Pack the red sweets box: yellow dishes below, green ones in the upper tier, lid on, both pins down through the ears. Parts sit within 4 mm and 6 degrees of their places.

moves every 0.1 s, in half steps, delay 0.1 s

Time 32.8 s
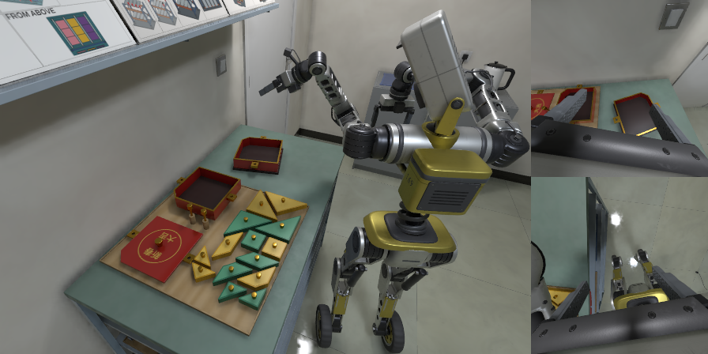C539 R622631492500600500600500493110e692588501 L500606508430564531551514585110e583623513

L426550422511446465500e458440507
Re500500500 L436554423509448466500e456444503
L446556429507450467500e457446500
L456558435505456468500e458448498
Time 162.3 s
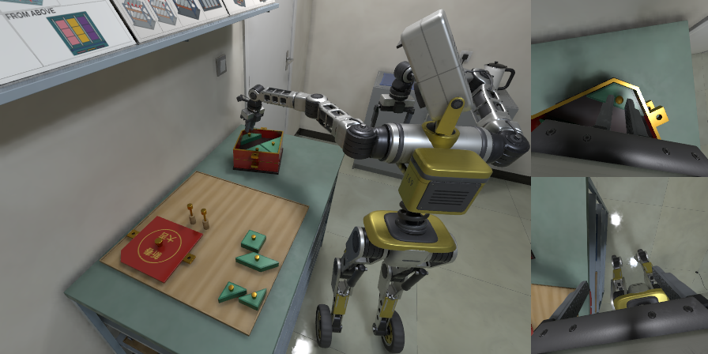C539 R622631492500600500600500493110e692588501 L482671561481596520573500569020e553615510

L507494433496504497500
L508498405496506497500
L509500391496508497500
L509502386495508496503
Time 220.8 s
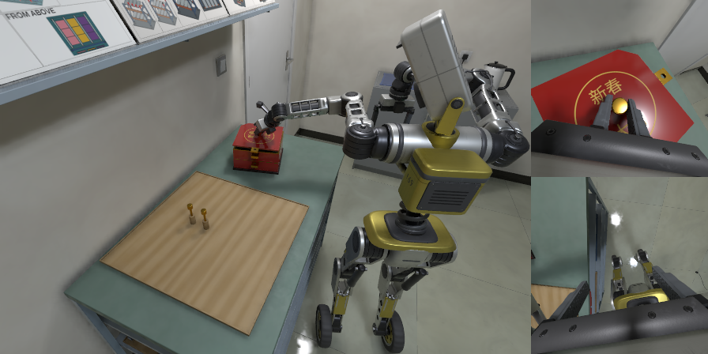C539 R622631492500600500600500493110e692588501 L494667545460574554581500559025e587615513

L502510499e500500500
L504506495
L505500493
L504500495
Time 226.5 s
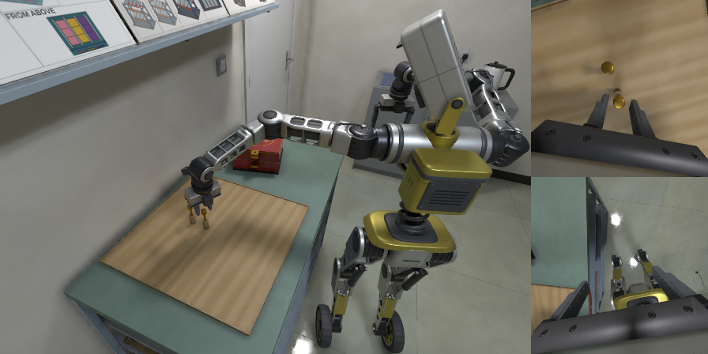C539 R622631492500600500600500493110e692588501 L447682427488598517582500557036e506614466

hold
hold
L500498500500500500478
hold
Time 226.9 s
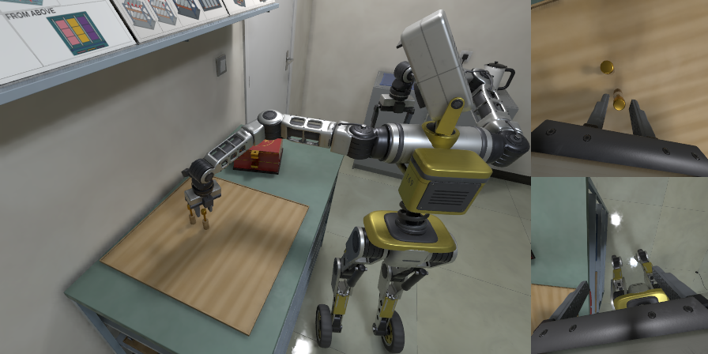C539 R622631492500600500600500493110e692588501 L447682427488598517582500557031e505614466

hold
hold
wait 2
L500482500
L500460500
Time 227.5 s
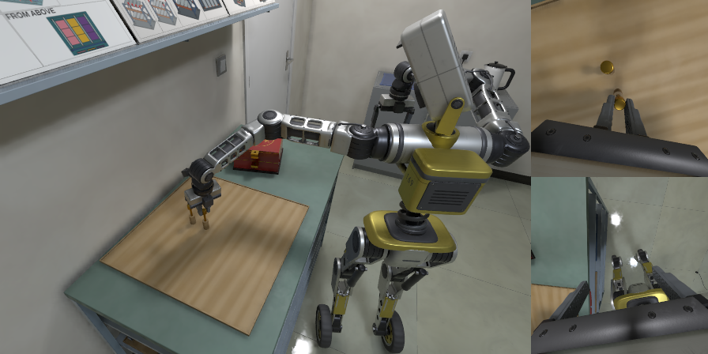C539 R622631492500600500600500493110e692588501 L447681427488598517582500557019e506614466

L500432500
L501414502
L507414517
L514424535
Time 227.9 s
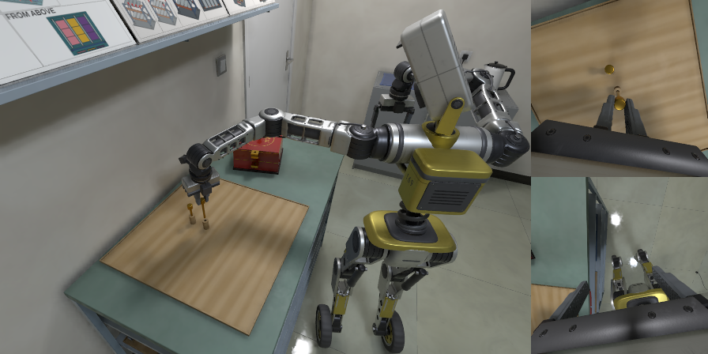C539 R622631492500600500600500493110e692588501 L447665429488598517582500557019e507612469

L522436563e526498552
L529448584e539498568
L536460597e550478577
L539468602
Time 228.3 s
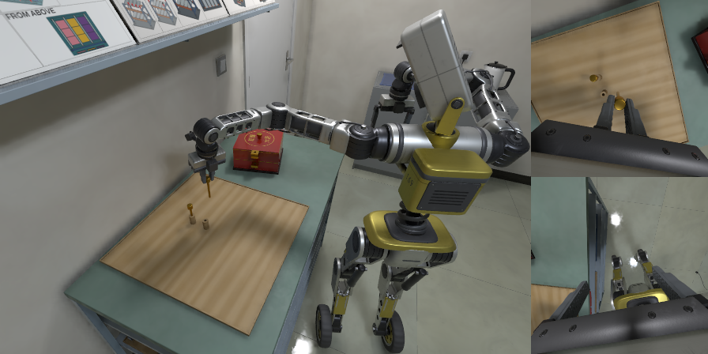C539 R622631492500600500600500493110e692588501 L453653445488598517582501557019e514610482

L538478605
L538490605e568478568
L538496605e572474562
L541498605e573488556
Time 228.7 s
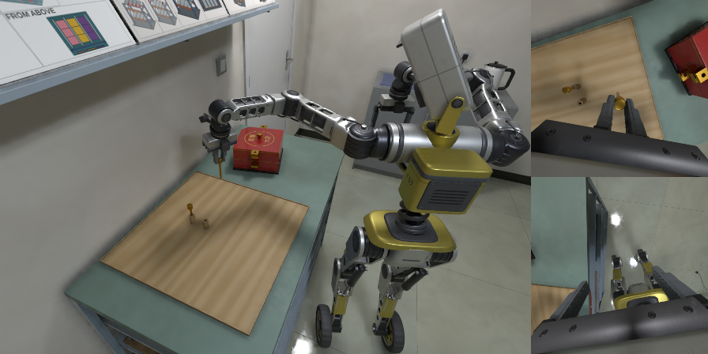C539 R621631492500600500600500493110e692588501 L461650467488598517582500557019e528605497

L541500605e569504549
L539500606
L539500606
L539500606
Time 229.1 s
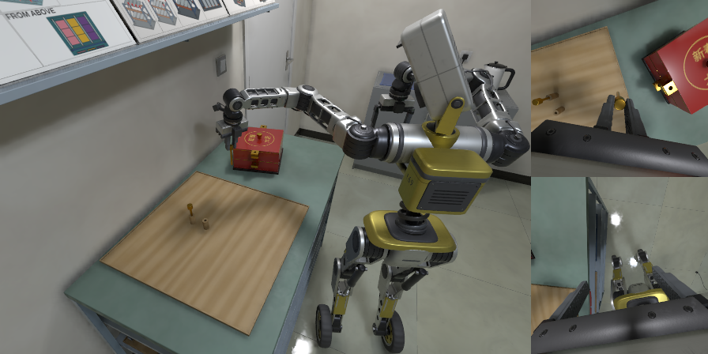C539 R622631492500600500600500493110e692588501 L470650490488598517582500557019e543606506

L539500606
L538500605
L538498605
L539498606
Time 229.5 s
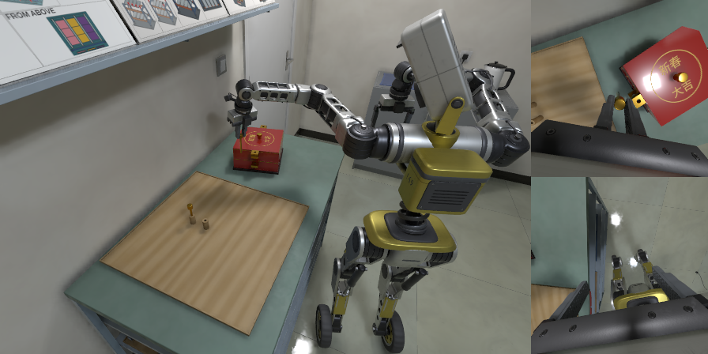C539 R622631492500600500600500493110e692588501 L478650513488598517582500557019e555607511

L539500606
L539500606
L541498605
L541498605
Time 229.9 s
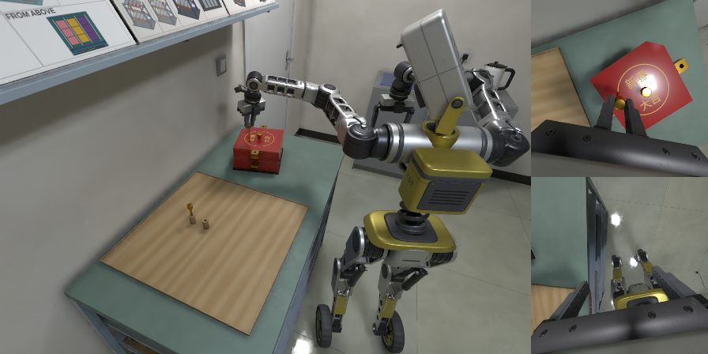C539 R622631492500600500600500493110e692588501 L486650536488598517582500557019e563608512

L538500605
L537500603
L536500597
L532498585
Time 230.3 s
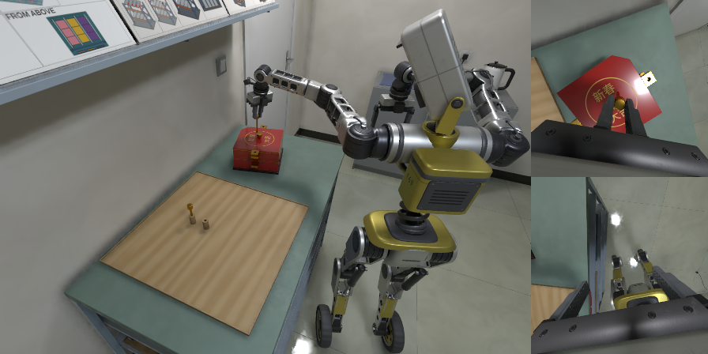C539 R622631492500600500600500493110e692588501 L494650557488598516582501557019e563608512

L521498561
L511498537
L504498516
L501498506
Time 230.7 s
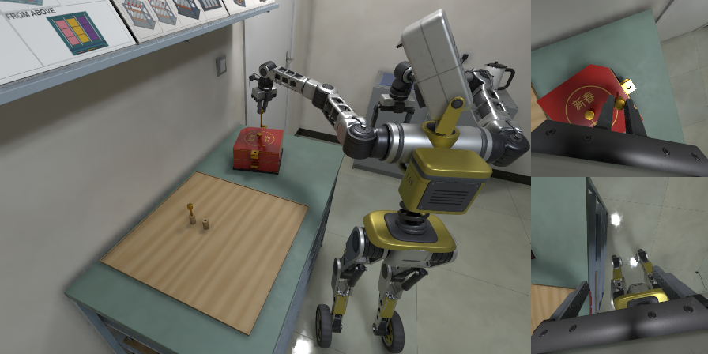C539 R622631492500600500600500493110e692588501 L498650567488598517582500557019e559607512

hold
hold
L504502512
L509504525
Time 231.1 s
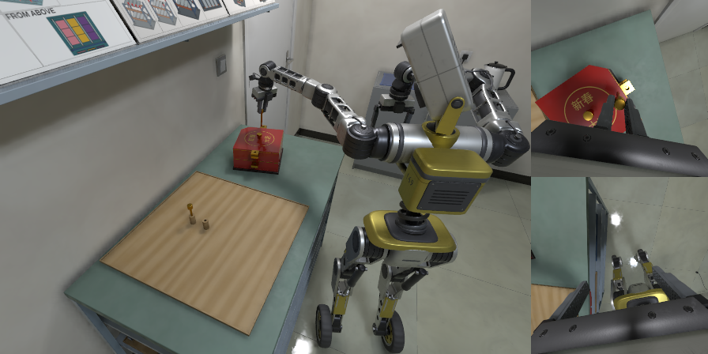C539 R622631492500600500600500493110e692588501 L498650568488598517582500557019e558607511

L513506532
L511506528
L508504519
L503504505
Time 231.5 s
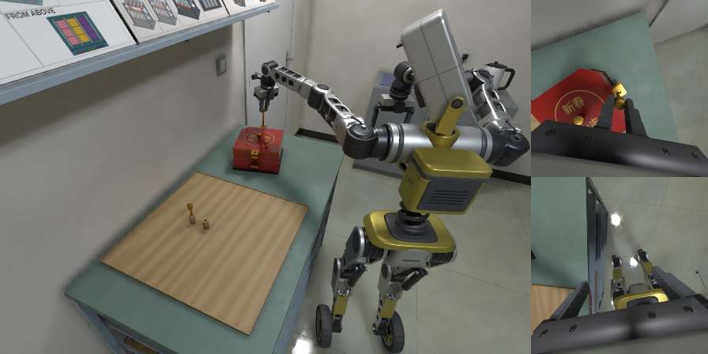C539 R622631492500600500600500493110e692588501 L500652574488598517582500557019e554607510

L501508502
L500516500
L500532500
L500548500
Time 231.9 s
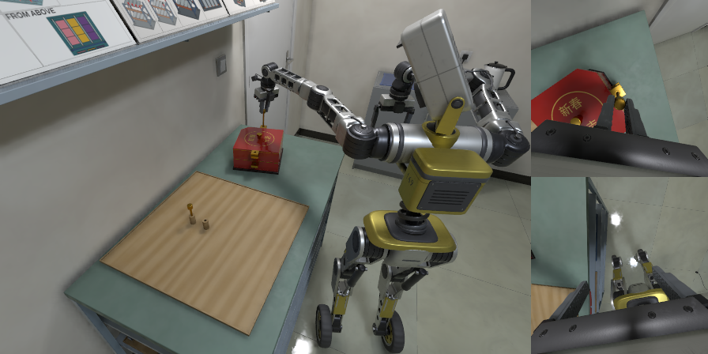C539 R622631492500600500600500493110e692588501 L500655574488598517582500557019e555609511

L500556500
L500556500
L500552500
L500546500
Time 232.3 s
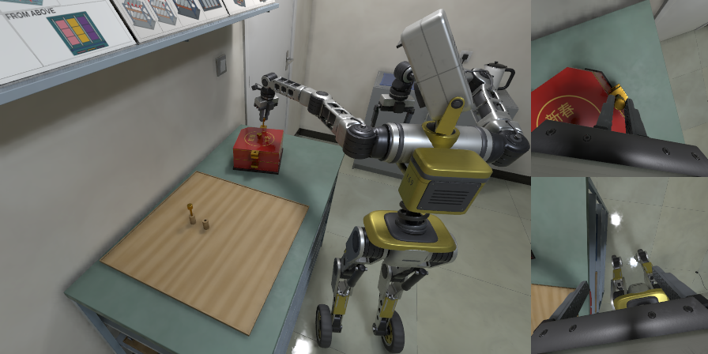C539 R622631492500600500600500493110e692588501 L500667574488598517582500557019e556615511

L500536500
L500524500
L499512498
hold
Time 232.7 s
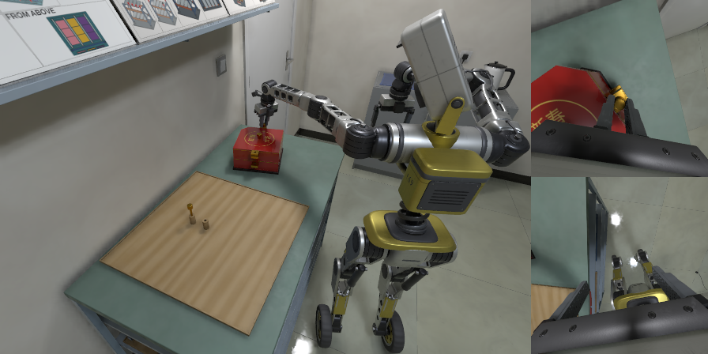C539 R622631492500600500600500493110e692588501 L500673574488598517582500557019e555618511

L500502500
hold
L500502500500502500517
hold
L500502500500500500500
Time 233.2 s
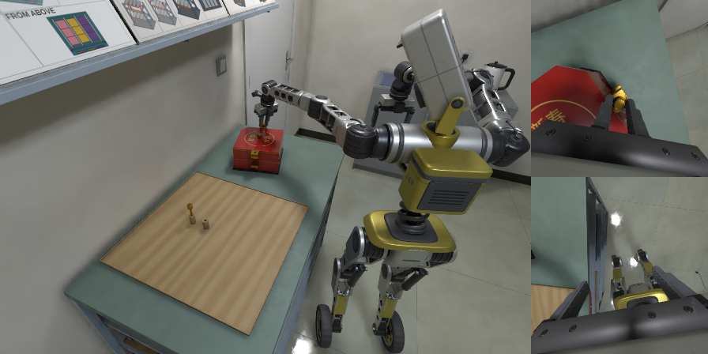C539 R622631492500600500600500493110e692588501 L500673574488598517583500556036e556618511

hold
L500498500
L500486500
L500470500
L500464500
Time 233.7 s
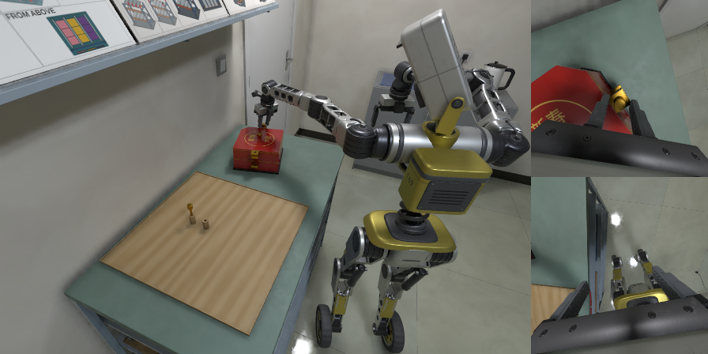C539 R622631492500600500600500493110e692588501 L500671574488598517582500557036e556617511

L497470495
L487480475499494498500
L476488451497486499500
L464494424496478497500
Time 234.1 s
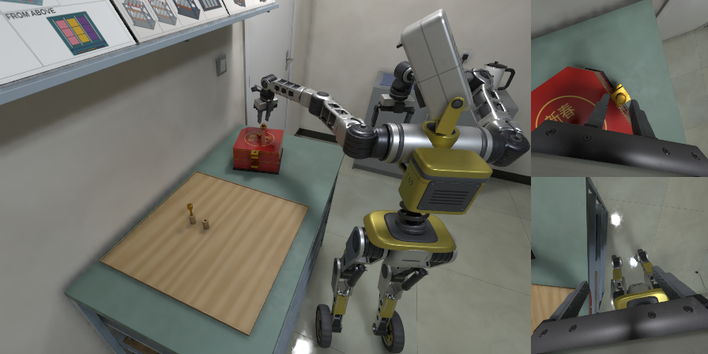C539 R622631492500600500600500493110e692588501 L498665570488598517581500559036e558615512

L454498405496474497500
L449502396496472497500
L451502395496472497500e496512500
L451502395495472496500
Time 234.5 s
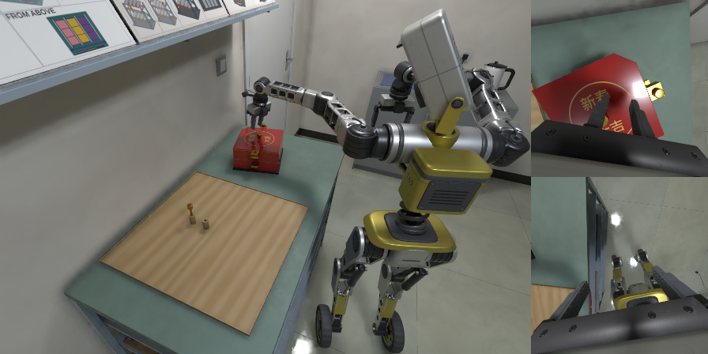C539 R622631492500600500600500493110e692588501 L489665550487598512568500573036e561616512

L449500396495472496500
L449502396495472496500
L449500396498472496500
L451500395498472496500
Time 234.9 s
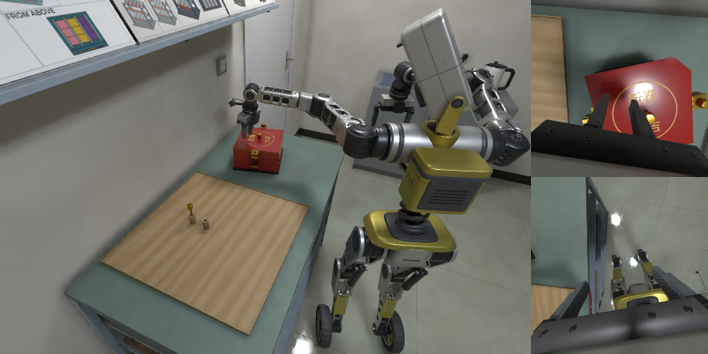C539 R622631492500600500600500493110e692588501 L478665528488599507551500586036e554616511

L451500395498472496500
L450500398497472495500
L450500398497472495500
L450500398498472496500
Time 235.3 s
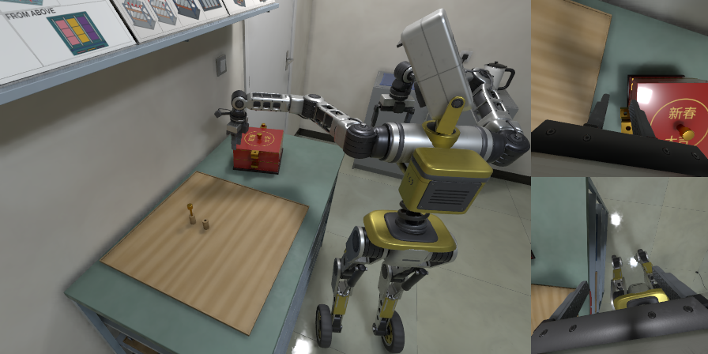C539 R622631492500600500600500493110e692588501 L467665506490599504533499595036e543616506

L451500397498472496500
L451500397498474496500
L450500398498474496500
L450500398500472496500
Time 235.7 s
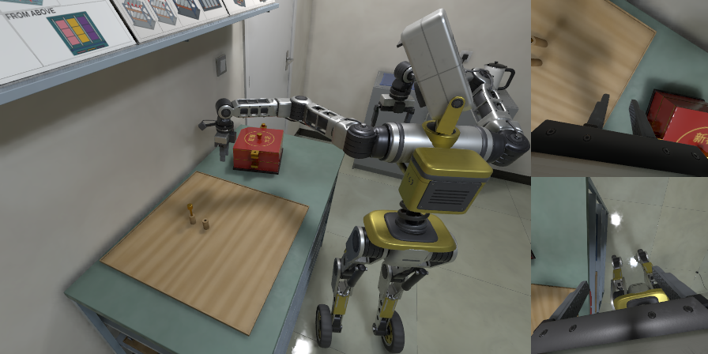C539 R622631492500600500600500493110e692588501 L457665483493600501513500599036e529615498

L451500397500472496500
L451500397500472496500e433504429
L450500398500472496500
L450502398501472497500
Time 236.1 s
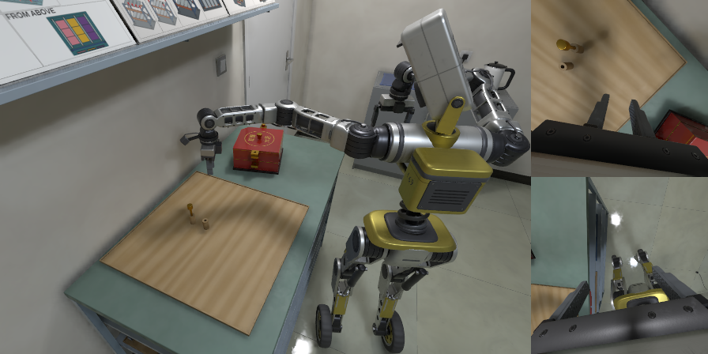C539 R622631492500600500600500493110e692588501 L446665461496600500492500600036e515615483

L451506399501472497500
L454516406501474497500
L460524417501478497500
L472528440499484498500
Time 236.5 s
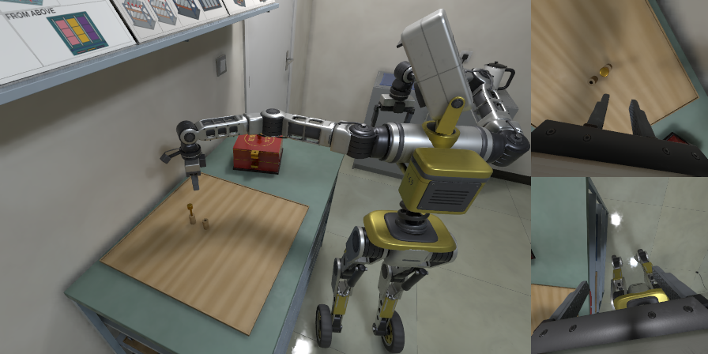C539 R622631492500600500600500493110e692588501 L436667441499600500472500596036e504614461

L483524464500490500500
L492514484
hold
hold
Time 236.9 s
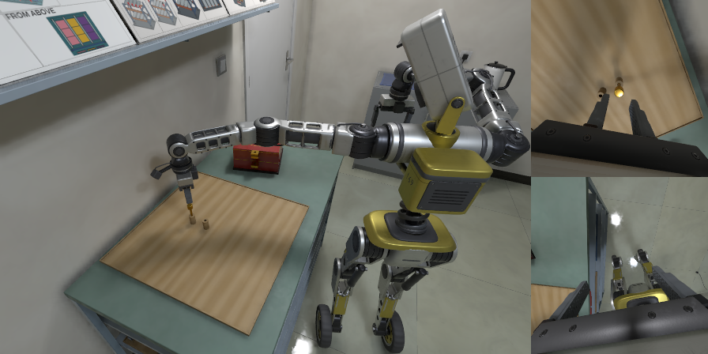C539 R622631492500600500600500493110e692588501 L433672434500600500466500594036e502615454

hold
L500516500
L500532500
L500542500
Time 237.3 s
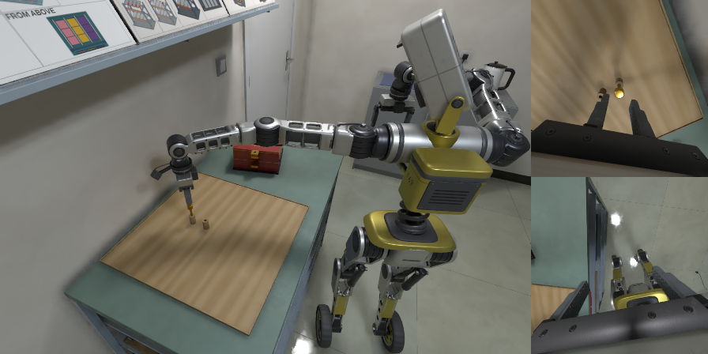C539 R622631492500600500600500493110e692588501 L433674434500600500467500594036e502615454

L500542500
L500534500
L500524500
L500512500
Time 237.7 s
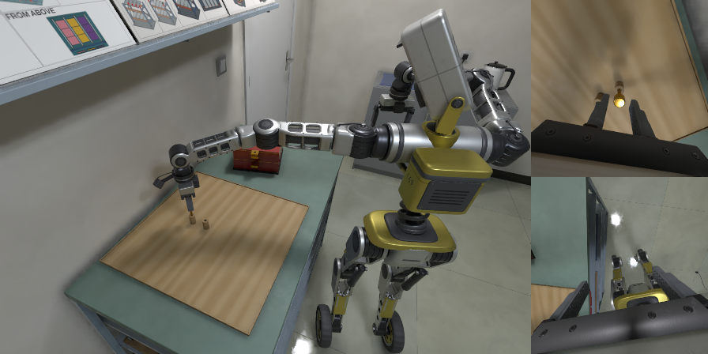C539 R622631492500600500600500493110e692588501 L433682434500600500467500594036e502616453

hold
hold
L500500500500500500479
hold
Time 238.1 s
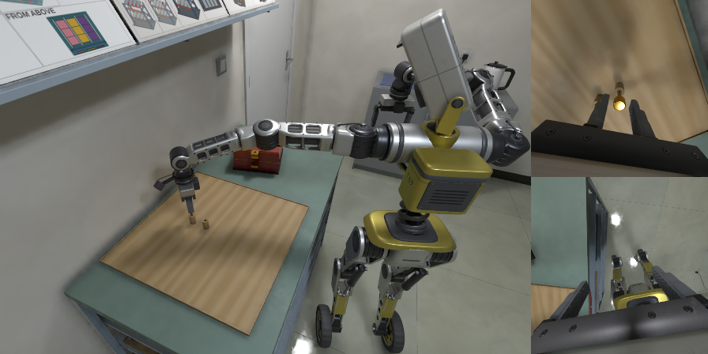C539 R622631492500600500600500493110e692588501 L433683433500600500467500594033e502616453

hold
hold
L500500500500500500495
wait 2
L500482500
L500460500
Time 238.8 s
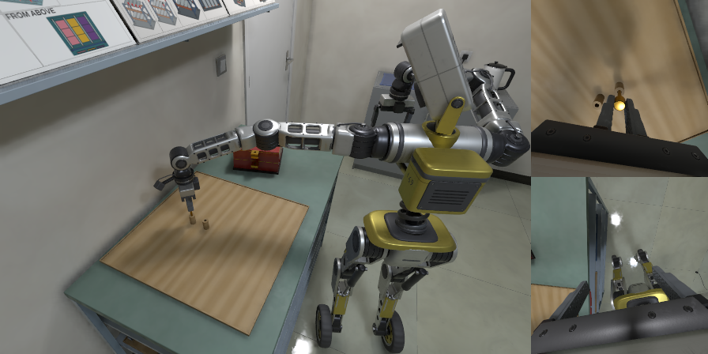C539 R621631492500600500600500493110e692588501 L433681433500600500467500594019e502616453

L501430502
L505408504
L516402517
L528406535
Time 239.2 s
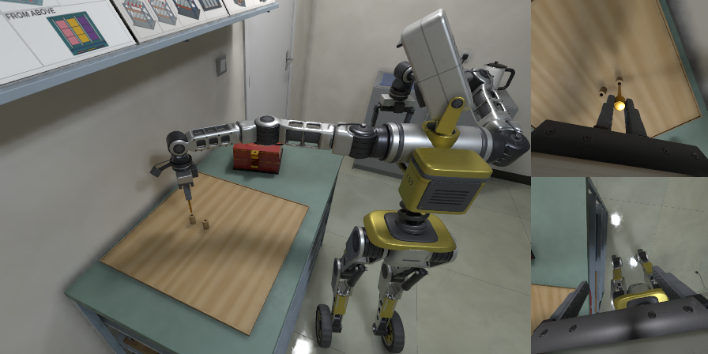C539 R622631492500600500600500493110e692588501 L434664435500600500466500594019e503613458

L545422558
L557442572
L567466582e553482603
L573486586e561480601
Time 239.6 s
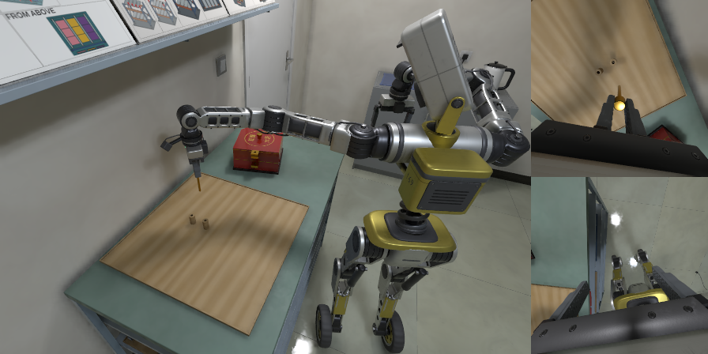C539 R622631492500600500600500493110e692588501 L445651449499600500467499594019e511610477

L575496589e572478596
L574500587e578478586
L574500587
L574502587
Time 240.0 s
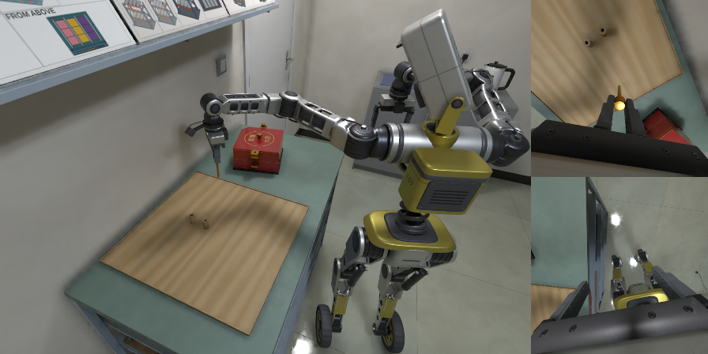C539 R622631492500600500600500493110e692588501 L461650468499600501467499594019e527606495

L572502588
L572502588
L572500588e587488544
L571500587e585484536
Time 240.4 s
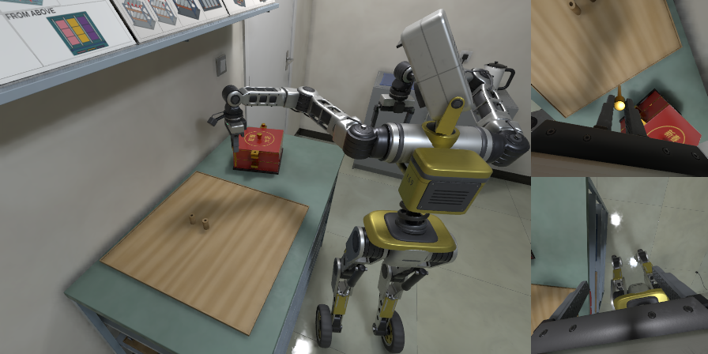C539 R622631492500600500600500493110e692588501 L476651486500600500467500594019e545606507

L566498580e576490527
L558500571
L543500550
L525500530
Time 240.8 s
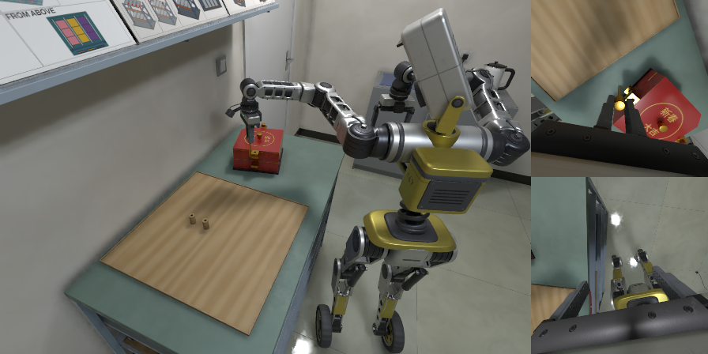C539 R622631492500600500600500493110e692587501 L488650501500600500467500594019e559606511

L510500515
L503500505
hold
hold
L501502515
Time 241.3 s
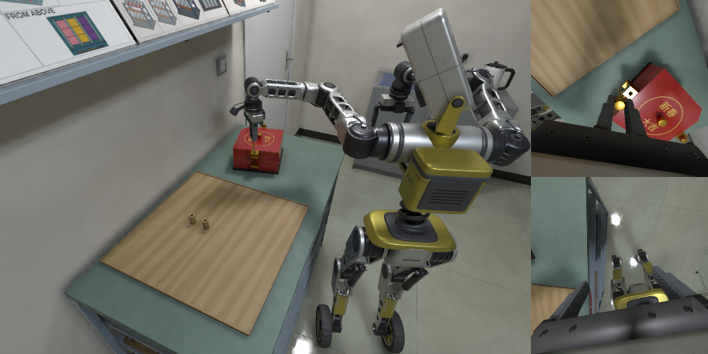C539 R622631492500600500600500493110e692587501 L490650503500600500467500594019e561606512

L505504531
L507506544
L508504545
L505504531
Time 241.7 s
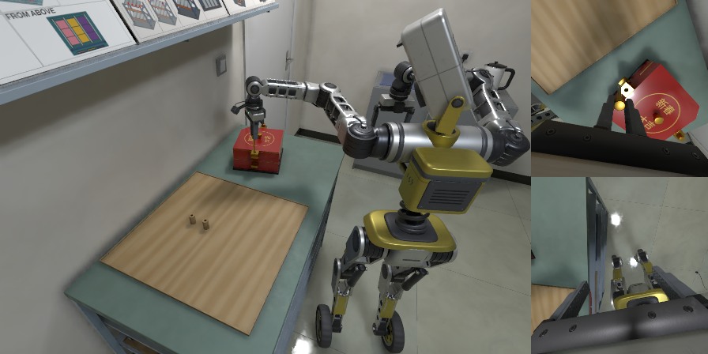C539 R622631492500600500600500493110e692587501 L491651510500600500467500594019e563606512

L501504515
L501506506
L501510502
L500528500
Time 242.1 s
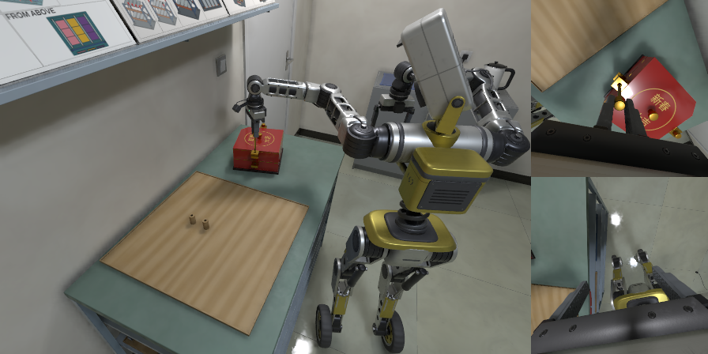C539 R622631492500600500600500493110e692587501 L491653513500600500467500594019e563607512

L499544498
L500556500
L500558500
L500556500
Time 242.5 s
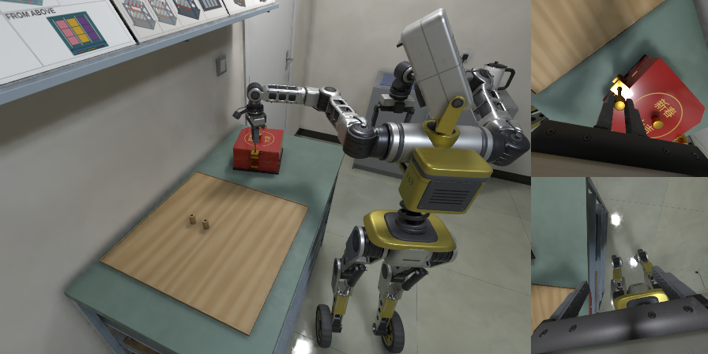C539 R622631492500600500600500493110e692587501 L491662513500600500467500594019e563613513

L500552500
L500540500
L500526500
L500512500
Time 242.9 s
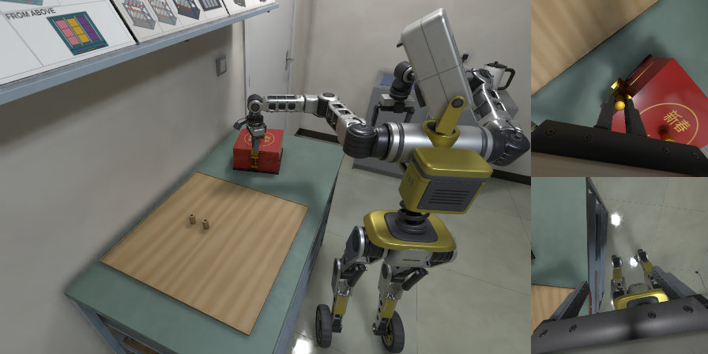C539 R622631492500600500600500493110e692587501 L491672513500600500467500594019e563617513

hold
hold
hold
L500500500
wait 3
L500500500500500500517
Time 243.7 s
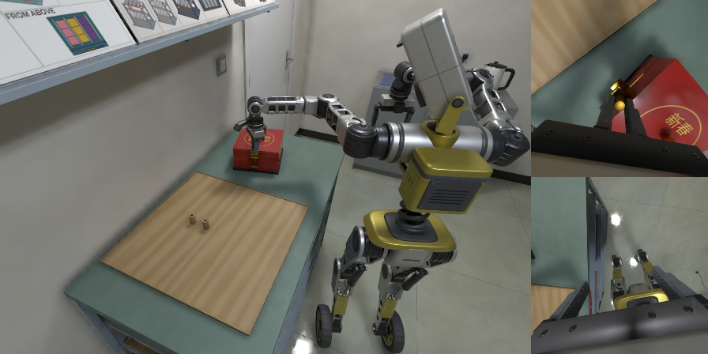C539 R622631492500600500600500493110e692587501 L491673513500600500467500594019e563617513

hold
hold
hold
L500496500
L500482500
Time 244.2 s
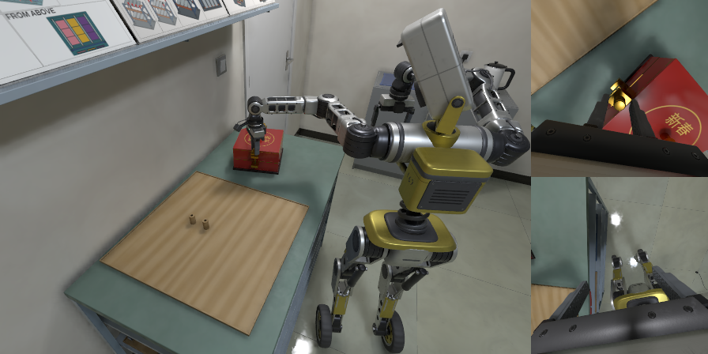C539 R622631492500600500600500493110e692587501 L491673513500600500467500594036e563617513

L502462499
L502438499
L508426494
L522426481
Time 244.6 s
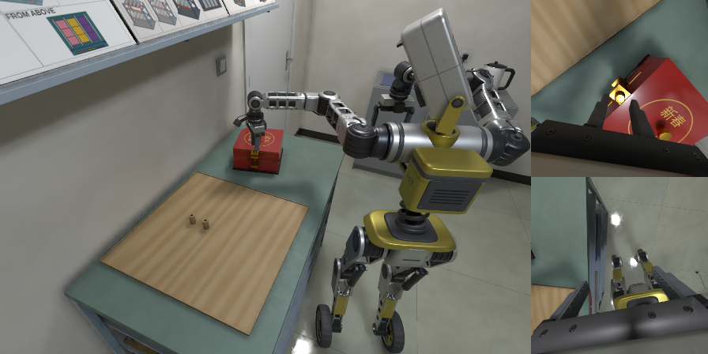C539 R622631492500600500600500493110e692587501 L491663513500600500467500594036e564611513

L538436466
L553446451
L559456446
L556464452e546470498
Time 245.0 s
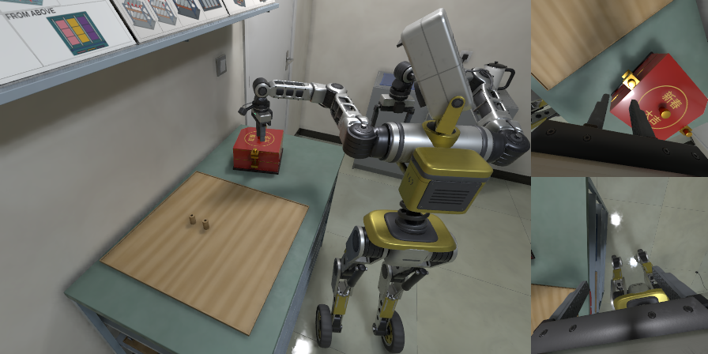C539 R622631492500600500600500493110e692587501 L500650505500600501467499594036e573605513

L542472464e536462495
L523482479e522470495
L509492491
hold
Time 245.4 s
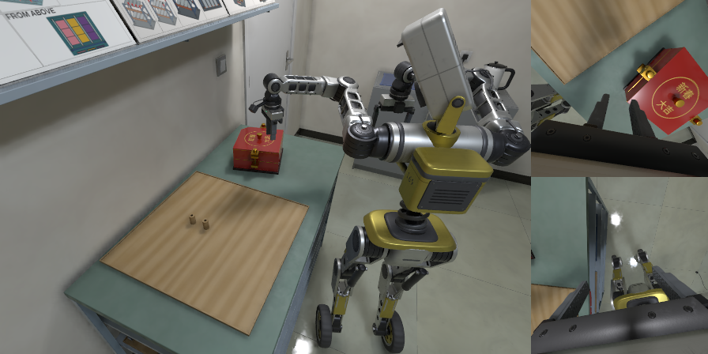C539 R622631492500600500600500493110e692587501 L508645498500600501467499594036e578599512

hold
L500500500
hold
hold
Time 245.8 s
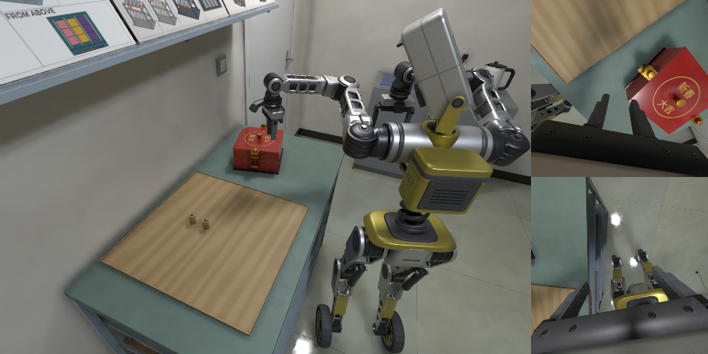C539 R622631492500600500600500493110e692587501 L508645498500600500467500594036e578599512

hold
hold
hold
hold
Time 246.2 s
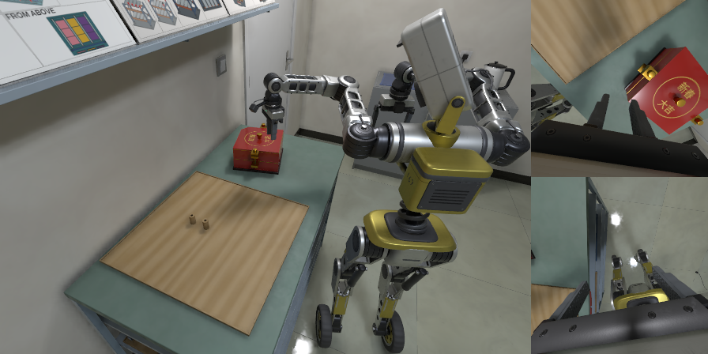C539 R622631492500600500600500493110e692587501 L508645498500600500467500594036e578599512

done
